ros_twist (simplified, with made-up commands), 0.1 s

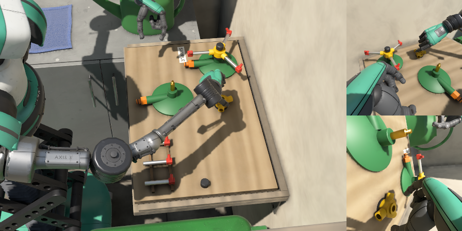R 648 122 80, 57 19 -80, -32 95 0, 46, tips 15 5 124, 15 89 125, 6 44 74, -10 40 66, -21 39 60. L 438 323 152, -9 -57 -81, -99 13 1, 32, tips 15 -14 124, 15 -79 125, 6 -44 75, -10 -40 66, -22 -39 60. Base. Camera 436 -788 1191, 4 60 -80, 100 -6 1

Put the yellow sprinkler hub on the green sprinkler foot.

right_twist: {linear: {x: 0.008, y: 0.005, z: -0.024}, angular: {x: 0.00, y: -0.04, z: 0.05}}
right_gripper: {position: 0.043}
right_thumb: {thumb_x: 0.000, thumb_y: 0.025, thumb_z: 0.000}
right_index: {index_x: 0.000, index_y: -0.025, index_z: 0.000}
right_middle: {middle_x: 0.000, middle_y: 0.000, middle_z: 0.000}
right_ring: {ring_x: 0.000, ring_y: 0.000, ring_z: 0.000}
right_little: {little_x: 0.000, little_y: 0.000, little_z: 0.000}
left_twist: {linear: {x: 0.000, y: 0.000, z: 0.000}, angular: {x: 0.00, y: 0.00, z: 0.00}}
left_gripper: {position: 0.032}
left_thumb: {thumb_x: 0.000, thumb_y: 0.000, thumb_z: 0.000}
left_index: {index_x: 0.000, index_y: 0.000, index_z: 0.000}
left_middle: {middle_x: 0.000, middle_y: 0.000, middle_z: 0.000}
left_ring: {ring_x: 0.000, ring_y: 0.000, ring_z: 0.000}
left_little: {little_x: 0.000, little_y: 0.000, little_z: 0.000}
cmd_vel: {linear: {x: 0.000, y: 0.000}, angular: {z: 0.00}}
